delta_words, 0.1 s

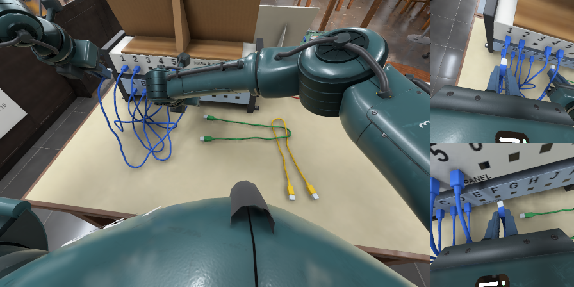R -87 378 469, 10 71 69, 99 -1 -14, 13. L -298 273 449, 8 80 59, 99 0 -13, 13. Base. Head 8 52. Camera 463, 0 79 61, 100 0 0

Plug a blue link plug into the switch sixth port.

R left 2 down 11 away 10 tipaway 0 close 13 L right 0 close 13 B500500500
